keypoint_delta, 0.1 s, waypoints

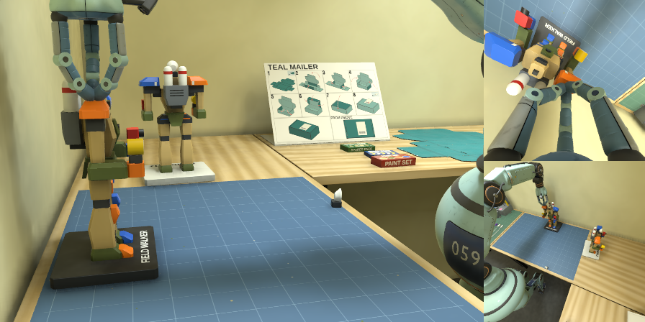R -195 54 624, -2 100 -1, 24 0 -97, 0, tips 0 -4 146, 7 4 146, -3 5 146. Base. Camera 1099, 0 23 97, 100 0 0

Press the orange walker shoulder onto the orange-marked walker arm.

R498514502494500537511500466t500525483i470483474m530479472 B500501500
